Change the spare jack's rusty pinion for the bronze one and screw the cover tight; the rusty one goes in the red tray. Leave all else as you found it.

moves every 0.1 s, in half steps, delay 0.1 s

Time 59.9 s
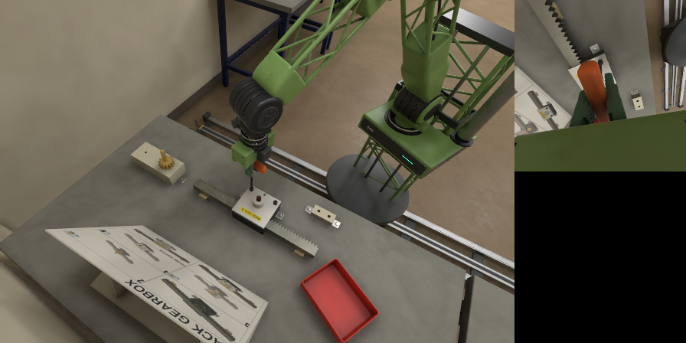C554 R503661361500600500576500565017e585535413

R500500500500580500500
R500500500500580500500
R500500500500580500500
R500500500500580498500
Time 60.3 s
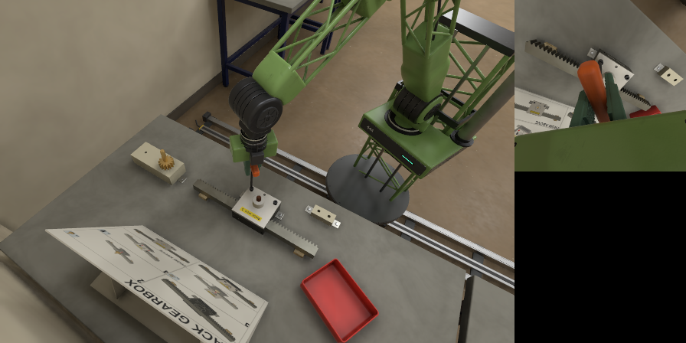C554 R503661361500600500599500517017e585535413

R500500500500582498500
R500500500500582500500
R502498500500582500500
R500498500500582500500
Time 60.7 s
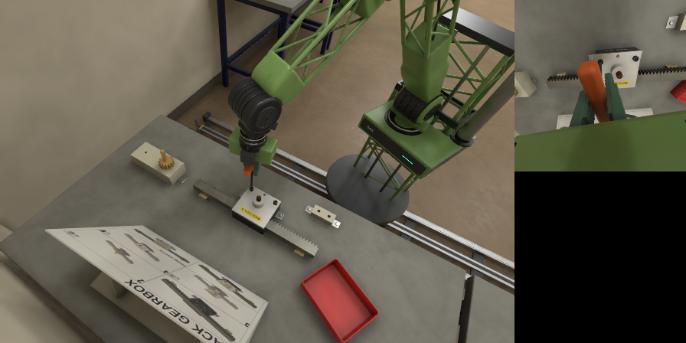C554 R503661361501600500586500449017e585535413

R500500500500582500500
R500500500500580500500
R500500500500580500500
R500500500500582500500
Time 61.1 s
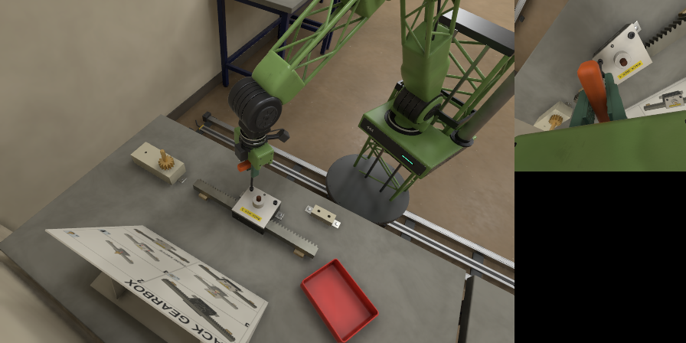C554 R503661361500600500540500408017e585535414

R500500500500582500500
R500500500500580500500
R500500500500578500500
R500500500500578500500
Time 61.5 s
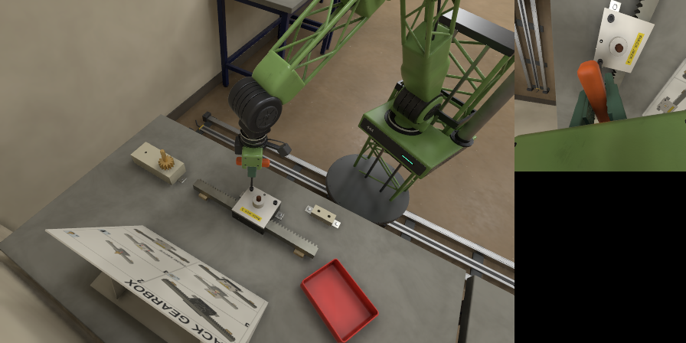C554 R503661361500600500480500402017e585535414

R500498500500578500500
R500500500500578500500
R500500500500578500500
R500500500500578500500
